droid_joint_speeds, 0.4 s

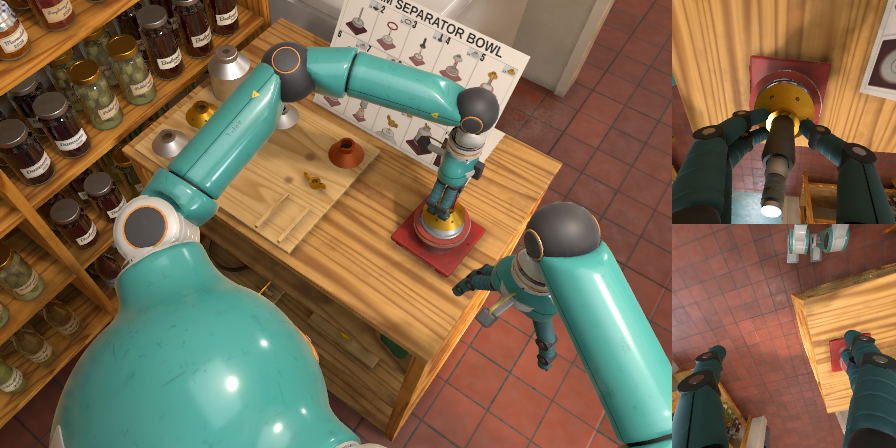R joints 150 82 -85 116 127 -100 -21, 386 -195 1075, 0 0 -100, 0 100 0, 126, tips 0 -75 146, 12 74 147, -12 74 147. L joints 132 45 -93 77 -65 84 70, 562 47 925, -5 -4 -100, 97 22 -6, 32, tips 0 25 145, 12 -25 147, -12 -24 146. Torso joints 370. Base. Camera 16 -271 1814, 34 40 -85, 77 -64 0

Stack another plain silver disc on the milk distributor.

[0.00, 0.00, 0.00, 0.00, 0.00, 0.00, 0.00, 0.00, 0.000, 0.000, 0.000, 0.000, 0.000, 0.000, 0.000, 0.000, 0.000, 0.23, 0.05, 0.11, -0.19, 0.13, 0.35, -0.10, 0.61, 0.000, 0.021, 0.001, 0.000, -0.017, 0.000, 0.000, -0.019, 0.000, 0.000, 0.000, 0.000, 0.000]
